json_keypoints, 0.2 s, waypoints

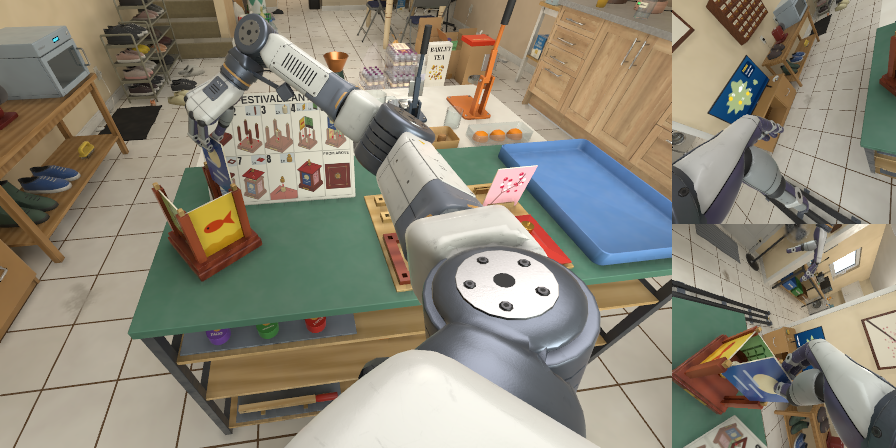R 666 -406 270, 40 4 -92, 8 99 8, 0, tips 15 40 125, 24 54 125, 6 52 126, -10 43 55, -22 42 50. L 594 52 274, 0 0 -100, -100 0 0, 96, tips 15 12 123, 21 -106 124, 4 -106 125, -13 -107 122, -28 -104 102. Base. Head -54 44. Camera 98 -67 620, 42 -58 -69, -81 -58 0
{"right": {"points": [618.3, -410.9, 380.3, 664.9, -416.4, 269.4, 666.5, -396.5, 270.9], "thumb": [15.0, 40.0, 124.9], "index": [24.0, 53.8, 125.2], "middle": [5.8, 52.5, 126.3], "ring": [-10.0, 42.8, 55.5], "little": [-21.9, 41.8, 50.4]}, "left": {"points": [594.0, 52.2, 393.7, 535.9, 52.1, 273.7, 651.9, 52.2, 273.6], "thumb": [15.0, 12.0, 123.1], "index": [21.1, -105.6, 124.2], "middle": [4.0, -106.2, 125.3], "ring": [-12.6, -106.9, 121.5], "little": [-28.1, -104.4, 102.2]}, "base": [0.0, 0.0, 0.000], "head": [-0.947, 0.768]}

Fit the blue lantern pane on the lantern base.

{"right": {"points": [618.1, -409.1, 320.6, 664.5, -415.5, 209.6, 666.2, -395.2, 211.0], "thumb": [16.1, 55.0, 119.8], "index": [22.7, 48.1, 123.1], "middle": [5.3, 44.4, 122.2], "ring": [-10.4, 41.8, 56.5], "little": [-21.2, 40.9, 50.9]}, "left": {"points": [593.9, 52.3, 393.7, 535.8, 52.2, 273.7, 651.8, 52.3, 273.6]}, "base": [-0.1, -0.1, 0.001], "head": [-0.943, 0.766]}
